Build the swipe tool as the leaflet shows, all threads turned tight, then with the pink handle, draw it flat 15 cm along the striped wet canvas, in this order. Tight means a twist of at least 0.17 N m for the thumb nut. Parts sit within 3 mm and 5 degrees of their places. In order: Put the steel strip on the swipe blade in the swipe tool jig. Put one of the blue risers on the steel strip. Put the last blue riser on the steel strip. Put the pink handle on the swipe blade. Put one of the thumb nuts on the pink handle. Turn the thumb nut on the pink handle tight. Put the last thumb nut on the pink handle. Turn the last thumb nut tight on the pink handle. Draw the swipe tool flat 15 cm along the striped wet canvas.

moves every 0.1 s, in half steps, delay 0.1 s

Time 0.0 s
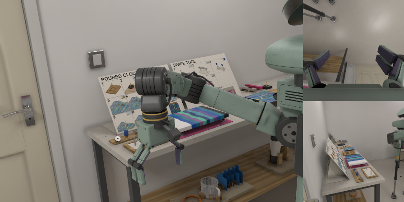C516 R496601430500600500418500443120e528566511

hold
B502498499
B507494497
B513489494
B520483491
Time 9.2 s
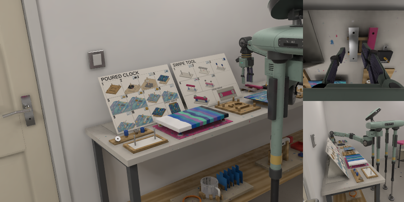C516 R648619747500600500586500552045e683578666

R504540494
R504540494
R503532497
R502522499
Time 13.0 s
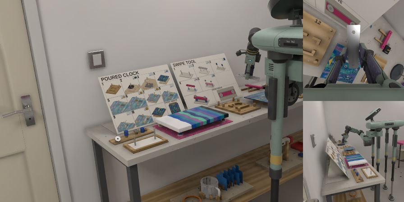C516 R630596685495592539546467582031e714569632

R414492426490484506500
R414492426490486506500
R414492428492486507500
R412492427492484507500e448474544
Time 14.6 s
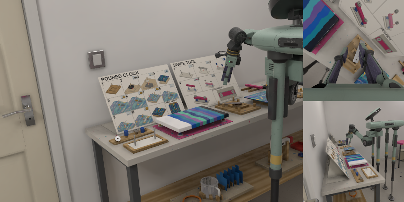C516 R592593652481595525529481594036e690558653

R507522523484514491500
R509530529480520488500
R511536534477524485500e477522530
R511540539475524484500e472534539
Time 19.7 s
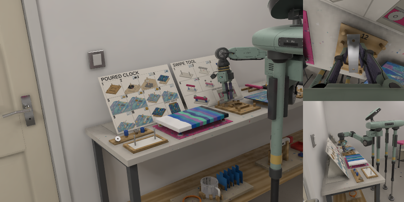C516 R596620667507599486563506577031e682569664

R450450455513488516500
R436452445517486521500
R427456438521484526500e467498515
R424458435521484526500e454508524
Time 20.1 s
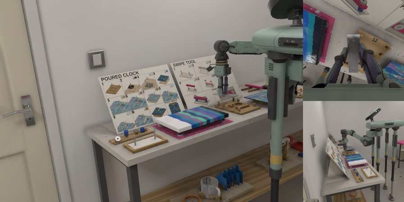C516 R586610658495600497556505583031e678563663

R424460435521484526500e446498521
R427460438522484524500e435502525
R433464442521486522500e439496519
R443472453516488520500e450488509
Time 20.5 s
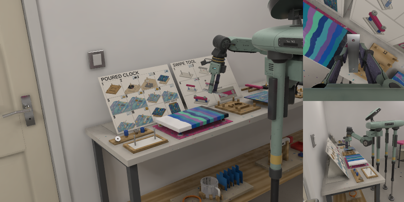C516 R570601644476596512545500589031e666563668

R458476463512490515500e456492508
R471482475508494510500e462506513
R482490486507496506500e472510511
R491496493
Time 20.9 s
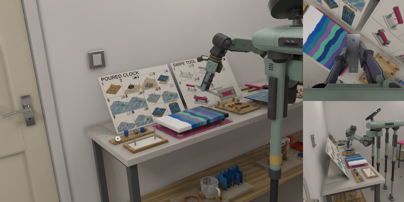C516 R560596636465592519539495592031e656562670

hold
hold
hold
B500503504
B499510517
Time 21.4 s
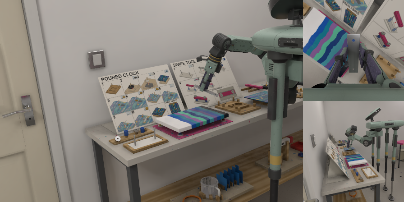C516 R559595635464591521538494592031e654562671

R497500499500500500500 B497519533
B495527544
R499500498 B495530547
B496526541
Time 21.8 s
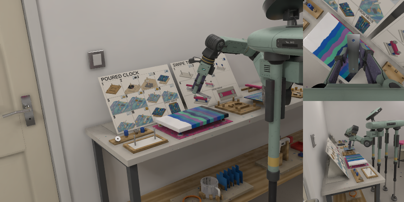C516 R545595622462591517530495595031e636563666

B497517529
hold
hold
hold
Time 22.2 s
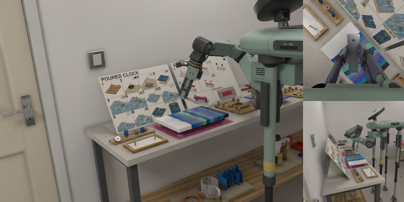C516 R530596607461591514521494597031e618562659

hold
hold
hold
hold
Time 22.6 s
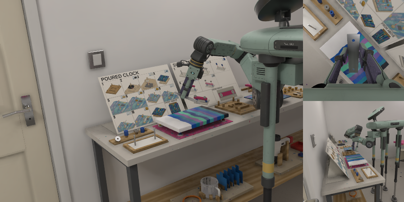C516 R531595608461591514522494597031e619563660

R493498494500496500500
R485498484502492499500
R475498473502488499500
R464496462503482501500e448496494
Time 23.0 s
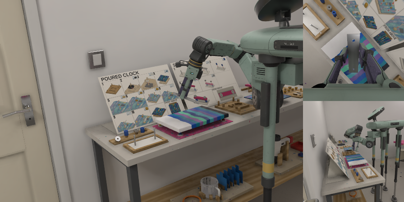C516 R529595606460591513518494598031e617562659

R451494450504474500500e416516498
R438496438504470500500e398516490
R428500431506468498500e399502477
R428506429507466495500
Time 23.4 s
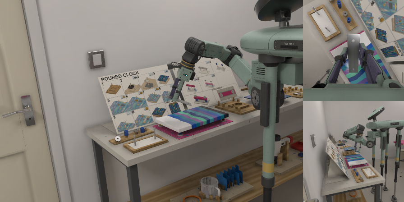C516 R517595594459591508499491600031e600563658

R425512428505466490500e391510461
R423522429503470486500e379528454
R425534433503474480500e386524443
R428540436503476475500e396514431
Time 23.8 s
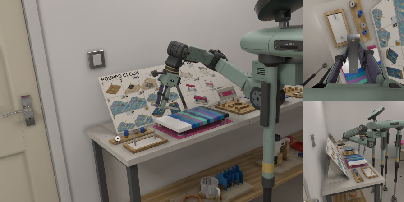C516 R501598579467594502474489596031e576565649

R426544436504476471500e399516421
R428548440504478471500e407516416
R437546447501482476500e426508419
R449540456501486480500
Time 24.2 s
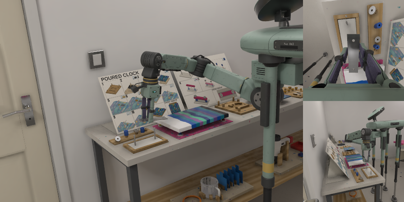C516 R486608566489599500456495590031e554568632

R462532468501488485500
R470526477500492489500
R482516488499496496500
R492510495499498498500
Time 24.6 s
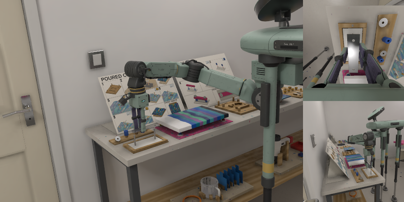C516 R478615559500600500449500586031e544572619

hold
R500500500
hold
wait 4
R500500500
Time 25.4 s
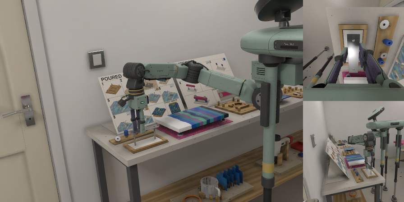C516 R477616559500600500449500586031e543572618

R499504498
R499506496
R496506495
R497506497
R499508498
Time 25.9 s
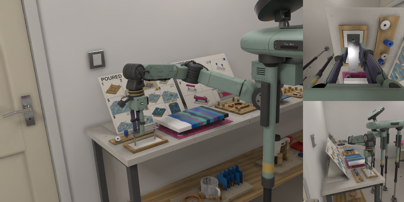C516 R477617558500600500449500586031e543573618

R500510500
R500512500
R500498500
hold
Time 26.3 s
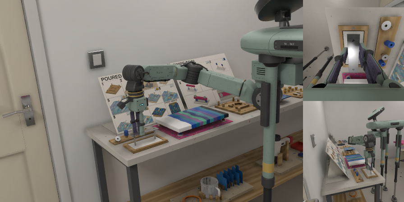C516 R477618558500600500449500586031e542573618

hold
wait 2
R500500500
hold
R503496501500498500500
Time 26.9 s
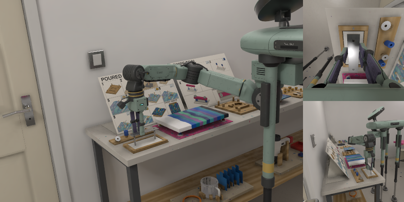C516 R477618558500600500449500586031e543573618

hold
R503502501
R503508501
R500512500
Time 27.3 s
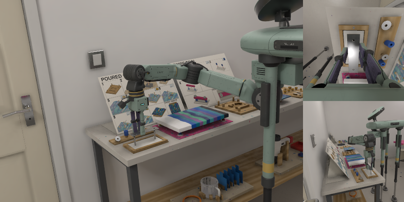C516 R477618558500600500448500585031e543573618

R500510500
R500510500
R500510500
R500510500
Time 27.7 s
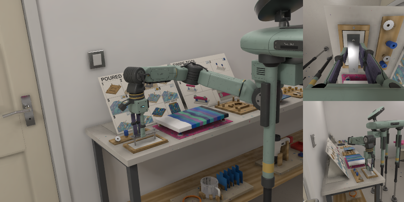C516 R477620558500600500448500585031e543574619

R500510500
R500510500
R500510500
R500510500
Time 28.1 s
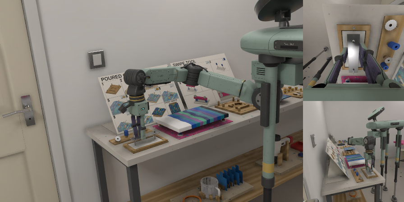C516 R477623558500600500448500585031e543575619

R500510500
R500512500
R501512502
R501510502
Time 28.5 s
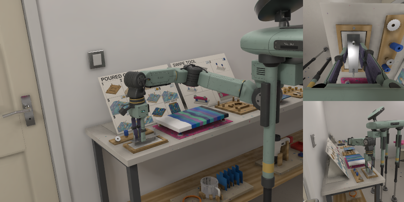C516 R477625558500600500448500585031e543577620

R500510500
R500510500
R500510500
R500510500
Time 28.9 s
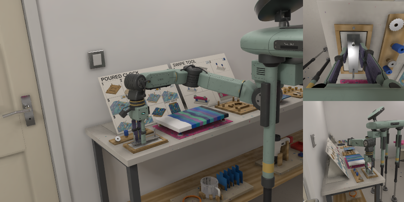C516 R477628558500600500448500586031e542578620

R500510500
hold
hold
R500500500500500500510
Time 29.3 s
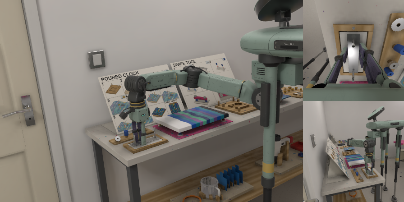C516 R477629558500600500448500586031e542579620

hold
hold
hold
hold
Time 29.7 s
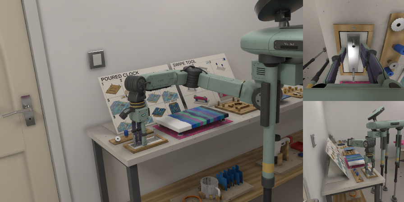C516 R477629558500600500448500586041e542579620

hold
R500492500
R500484500
R500472500
R497460503501502502500
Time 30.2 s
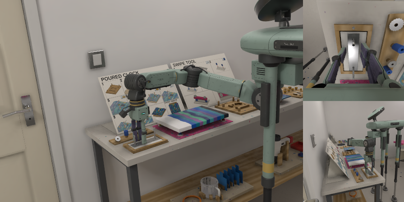C516 R477627558500600500448500585041e543578620

R491450510498504505500
R486448518497508510500
R479452529496512517500
R474460533493514522500
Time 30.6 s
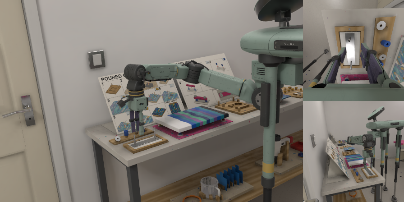C516 R475616561494600499452498588041e544573621

R470470539491518527500
R467480543492520529500
R466490545490520530500
R464498546487520528500
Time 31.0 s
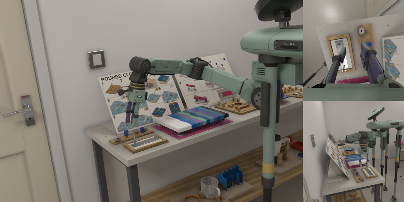C516 R468611570474596495465495593041e551571629

R468506545487518527500
R471512541488516524500
R475516535490512519500
R482516524494508513500
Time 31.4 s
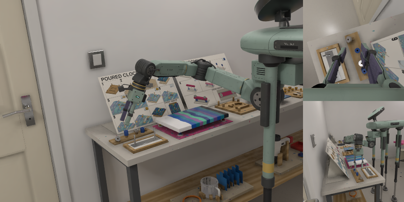C516 R462612579456589491478499598041e558575639

R489514515497506508500
R497510508
hold
R500502500
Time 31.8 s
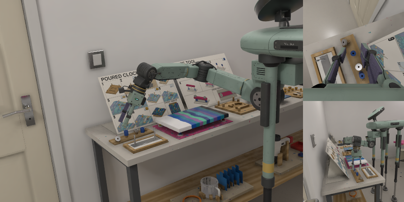C516 R460615582451587490481500598041e560578642

hold
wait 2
R500508500500500500489
R497516499
R497528499
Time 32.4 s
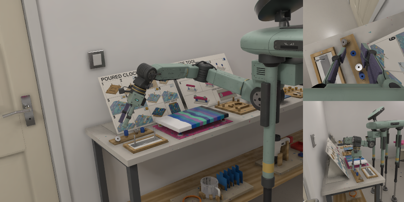C516 R460616582451587490481500598040e560578642

R499534498e498524505
R499534498501500502500
R500528500
R500520500
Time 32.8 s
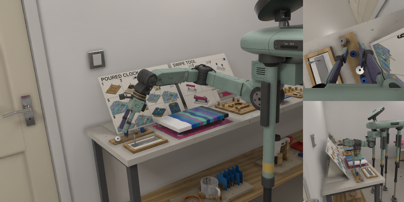C516 R459623581451587491481500598030e559582643

R500510500
R500504500
hold
R500500500500500500484
hold
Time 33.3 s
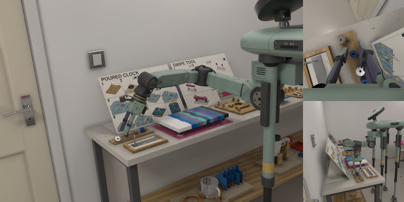C516 R459625582451586491481500598030e560583643

hold
hold
hold
hold
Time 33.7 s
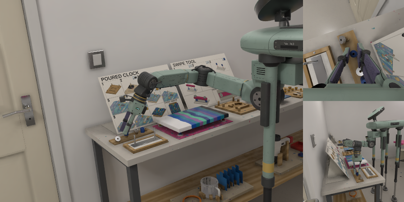C516 R459625582451586491481500598019e560583643

R500500500500500500493
R500500500500500500504
hold
hold
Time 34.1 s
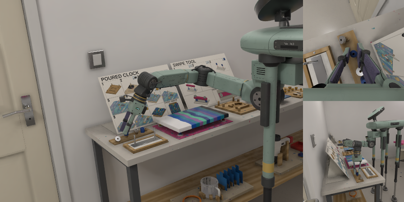C516 R459625582451586491481500598019e560583643

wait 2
R500496500
R500488500
R506474498
R514464492
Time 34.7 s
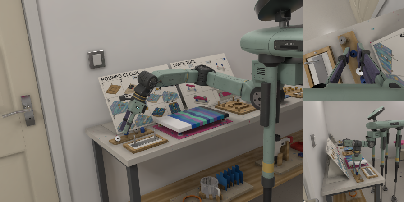C516 R459623581451586491481500598019e560583643

R533456485
R551452476
R573456467
R588466462499500498500
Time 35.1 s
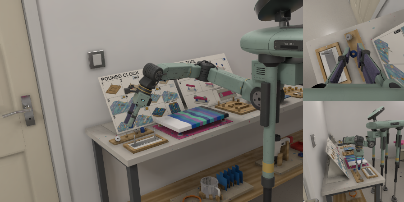C516 R468614578450586491481499598019e562577644

R591482463
R587494464
R568506470
R552514478
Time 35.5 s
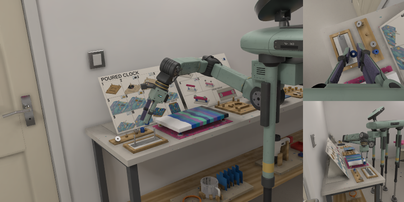C516 R487610570450586491481500598019e569572647

R529514487
R512512493
hold
hold
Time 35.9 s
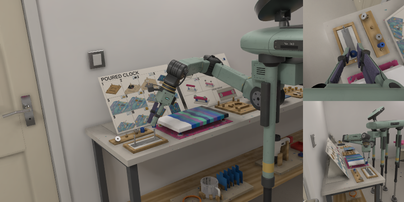C516 R492613567451587491481500598019e571572648

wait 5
R500502500
R500506500
R501510502
R501512502
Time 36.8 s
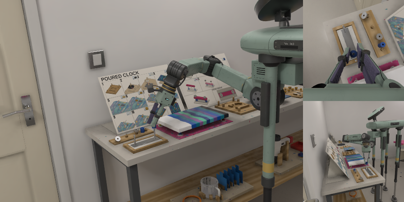C516 R492614567451587491481500598019e570572648

R500512500
R500510500
R500510500
R500510500498500501500
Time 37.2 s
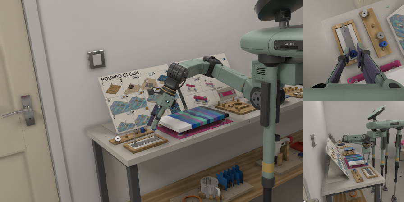C516 R492616567451587491481500598019e570573649

R500510500
R500510500
R500510500
R500510500
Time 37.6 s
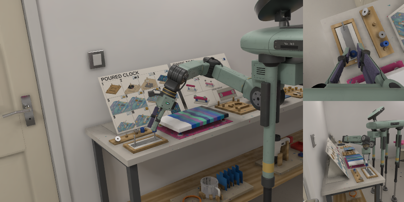C516 R492618567451586490481501598019e571574649

R500510500
R500512500
R500512500
R500510500
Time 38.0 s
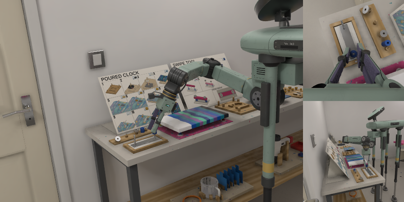C516 R492621567451586490481501598019e570575649

R500510500
R500510500
R500510500
R500510500
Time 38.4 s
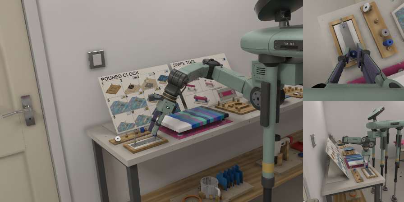C516 R492623567451586490481501598019e570576650

R500510500
R500510500
R500510500
R500510500
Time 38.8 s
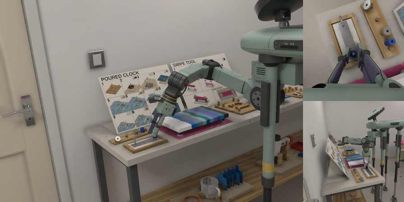C516 R492625567451586490481501598019e570577650

R500508500
hold
hold
R500502500500500500512
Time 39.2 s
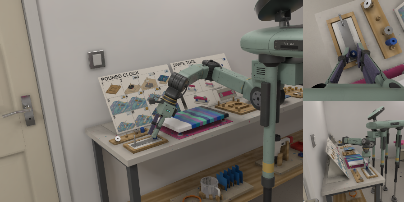C516 R492626567451586490481500598019e570578650

hold
R500502500
hold
hold
